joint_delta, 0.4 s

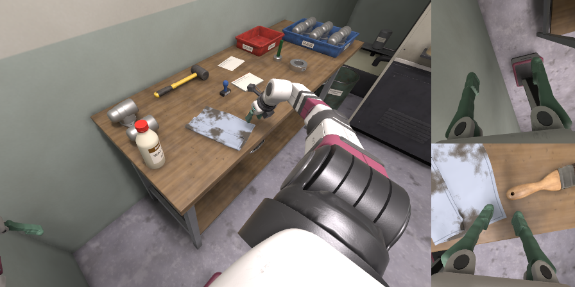R joints 11 63 41 -106 54 -24, 418 -619 54, 40 -15 -90, -35 -94 0, 37. L joints 50 5 53 9 -101 11, 562 212 67, 0 0 -100, 0 -100 0, 100. Torso joints 862. Camera 103 -55 626, 44 -46 -77, -72 -69 0

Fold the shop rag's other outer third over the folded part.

R567459346524472340500 L499500503500499500500
